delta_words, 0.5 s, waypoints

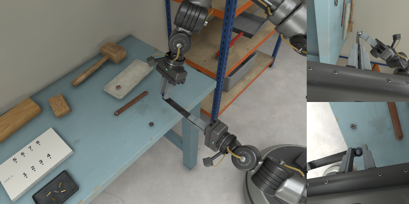R -31 635 577, -32 92 -23, -56 1 83, 21. L 60 657 468, -69 1 73, -1 -100 0, 4. Camera 751, -9 76 64, 99 11 0

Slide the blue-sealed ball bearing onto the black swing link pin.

R down 3 away 1 open 13 L up 1 away 1 tipaway 0 close 4
